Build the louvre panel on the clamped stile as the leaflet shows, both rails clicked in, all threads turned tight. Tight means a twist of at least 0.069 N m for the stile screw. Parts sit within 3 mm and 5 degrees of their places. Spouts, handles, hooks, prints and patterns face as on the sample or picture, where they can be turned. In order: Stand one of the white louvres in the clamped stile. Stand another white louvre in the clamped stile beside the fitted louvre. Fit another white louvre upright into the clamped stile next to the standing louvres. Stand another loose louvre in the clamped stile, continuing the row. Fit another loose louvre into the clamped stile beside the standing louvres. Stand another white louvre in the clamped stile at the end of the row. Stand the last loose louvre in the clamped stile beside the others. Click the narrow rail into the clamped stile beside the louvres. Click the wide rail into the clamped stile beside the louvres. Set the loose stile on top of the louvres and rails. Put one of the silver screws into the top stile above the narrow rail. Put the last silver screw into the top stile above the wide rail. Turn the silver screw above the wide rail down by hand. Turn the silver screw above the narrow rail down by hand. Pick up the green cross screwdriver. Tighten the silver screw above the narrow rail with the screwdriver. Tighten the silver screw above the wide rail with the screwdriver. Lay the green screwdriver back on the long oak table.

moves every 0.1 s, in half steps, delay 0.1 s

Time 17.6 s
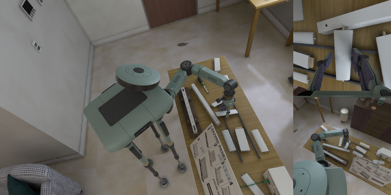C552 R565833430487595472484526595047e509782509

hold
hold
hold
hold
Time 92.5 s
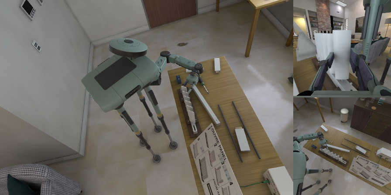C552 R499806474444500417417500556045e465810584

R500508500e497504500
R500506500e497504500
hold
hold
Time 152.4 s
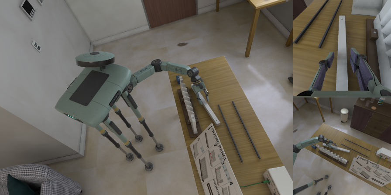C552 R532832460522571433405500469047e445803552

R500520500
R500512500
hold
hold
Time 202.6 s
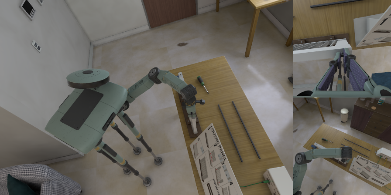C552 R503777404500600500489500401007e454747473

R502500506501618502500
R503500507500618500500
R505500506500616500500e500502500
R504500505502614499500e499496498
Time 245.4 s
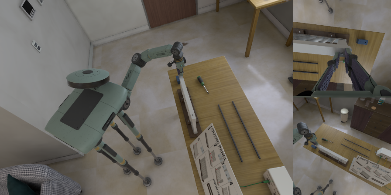C552 R496776495500600500467500595015e419751526

R497500505500386500500
R495500504500384500500e476468496
R494498502500384500500
R493498501500386500500
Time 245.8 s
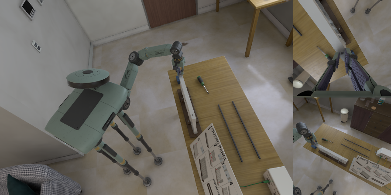C552 R495776496500600500403500525015e414743525

R493500501500384500500e483480498
R494500499500382500500e488492502
R496500498500384500500e493498501
R495500497500384500500e493498501
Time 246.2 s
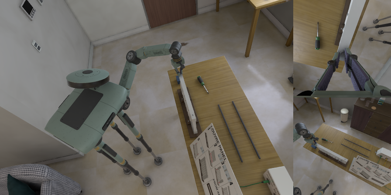C552 R494776496500600500419500441015e412740524

R496500495500384500500e498504504
R497500493500384500500e498500501
R498500494500386500500e501504502
R501500494500382500500e500496497
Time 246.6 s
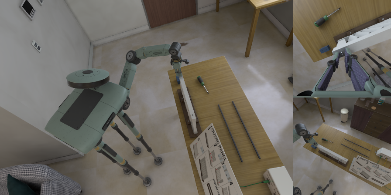C552 R493776495500600500482500402015e411740524

R502500493500382500500e503500497
R502500493500386500500e504502499
R503500495500384500500e507504499
R505500496500382500500e505498496
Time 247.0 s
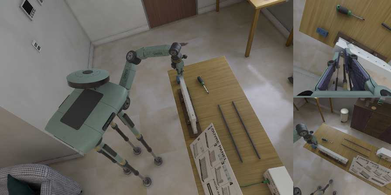C552 R493776494500600500573500431015e412741524

R506500498500382500500e505500496
R506502498500386500500e505498496
R507502499500384500500e506500498
R506502501500386500500
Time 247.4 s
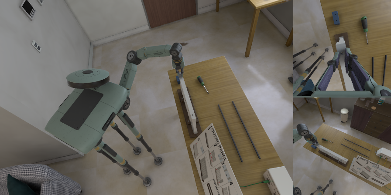C552 R495776493500600500600500503015e413740523

R505502503500386500500
R505500503500390500485e501494494
R504498502500430500500
Re504512505
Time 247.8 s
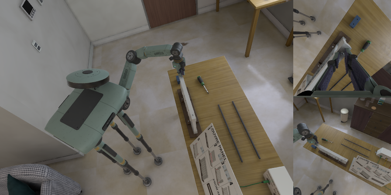C552 R496776494500600500565500576011e413738522

R498500501
R498500501500500500500
hold
hold
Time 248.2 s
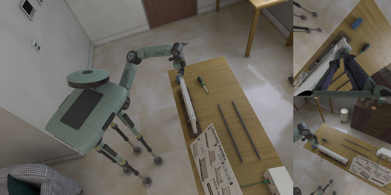C552 R496776494500600500564500577008e414739522

hold
R497500500500550500500
R496500498500598500500
R493500498500614500500
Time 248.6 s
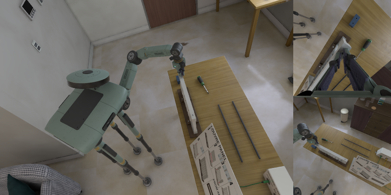C552 R495776493500600500587500549007e414742523

R494500499500616500500
R493500501500616500500
R494500502500618500500e512534511
R494500505500616500500e506522508
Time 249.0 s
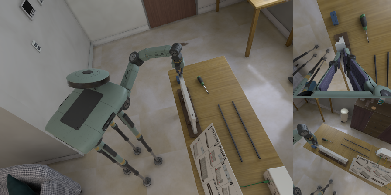C552 R494776493500600500596500473007e416746525

R494500505500614500500e495502504
R495500507500614500500e498504504
R498500507500618500500e494500502
R498500507500618500500
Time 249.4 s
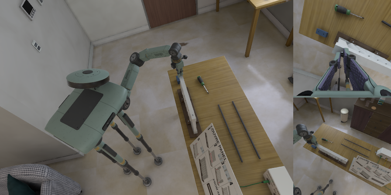C552 R493776494500600500541500409007e416749527

R501500507502614499500e496498501
R501500507500618500500
R502500506500616500500e500498500
R505498506500614500500e499494498
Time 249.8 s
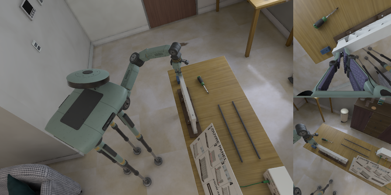C552 R493776496500600500446500416007e416750527

R504498505500616500500e502500499
R505498503500618500500e500498497
R507498502500618500500
R506498501500614500500e502496496
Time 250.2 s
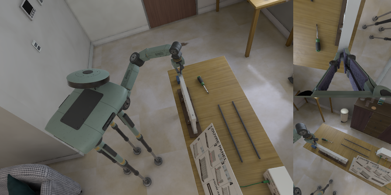C552 R494776497500600500402500478007e416749527

R507498499500616500500
R506498498500618500500e505498496
R505498496499618498500e505494496
R503498495499618498500
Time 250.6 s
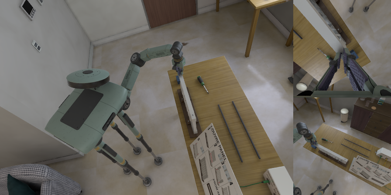C552 R496776496500600500421500562007e418750526

R503498495500616500500e500498497
R501498494500614500500
R501498494500608500500
R500498497500566500500
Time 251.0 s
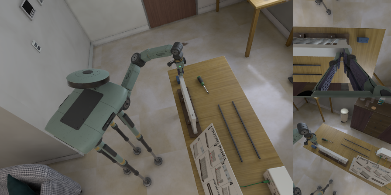C552 R496776495500600500496500600007e418750526

R499498498500524500500
hold
hold
R500498500500500500510
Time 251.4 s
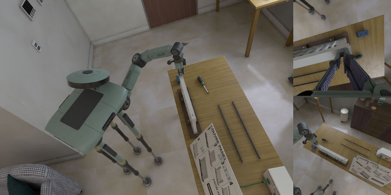C552 R496776495500600500516500599007e420752526

R500498500500500500507
hold
hold
hold
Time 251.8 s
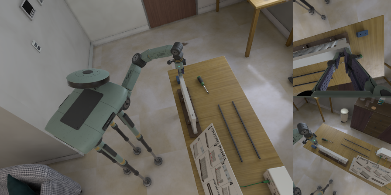C552 R496776495500600500516500599014e420752526

hold
R498500501500474500500
R499498506500428500500e487476497
R499498506500394500500
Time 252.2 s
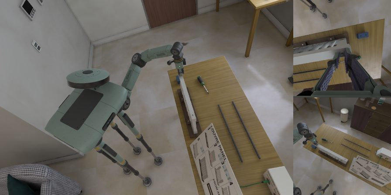C552 R496776495500600500500500600015e419751526

R497498505500386500500
R495500507500386500500
R497500505500384500500
R495498504500386500500
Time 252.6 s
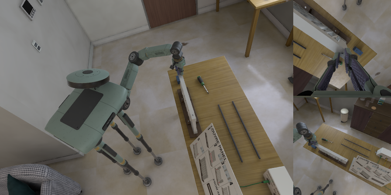C552 R495776496500600500424500565015e415745525

R494500502500384500500
R493500501500384500500e487490500
R494500499500382500500e497506505
R494500499500384500500e495502504
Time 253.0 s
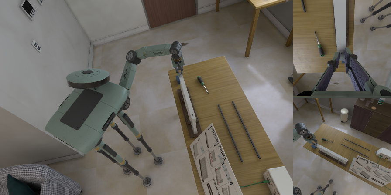C552 R494776496500600500404500472015e412741524

R495500497500382500500e494500502
R493498495500384500500e496498501
R496500495500386500500e500504503
R498500494500384500500e497496500
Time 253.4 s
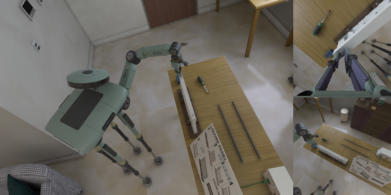C552 R493776496500600500461500408015e411741525

R499500493500384500500e502500499
R501500494500386500500e502500499
R502500493500386500500e504502499
R503500495500384500500e502496496
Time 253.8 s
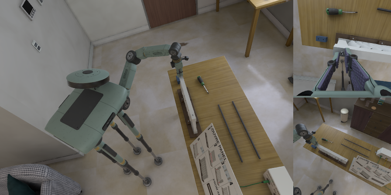C552 R493776494500600500547500412015e412740524

R505500496500384500500e505500496
R505500496500384500500e507506499
R506502498500384500500e506502498
R507502499500384500500e506500498
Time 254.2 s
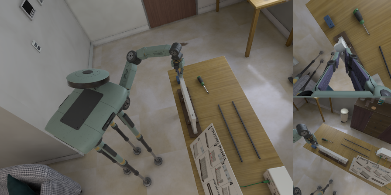C552 R494776493500600500595500469015e413741524

R507502499500382500500e505500496
R506502501500384500500
R505500503500382500500
R504498502500412500485
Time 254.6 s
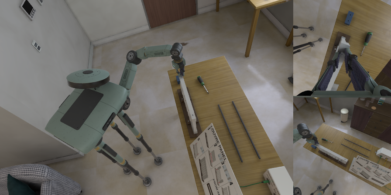C552 R495776494500600500577500564015e412737521

R501500502500460500500
R501502502500490500500
hold
R500500500
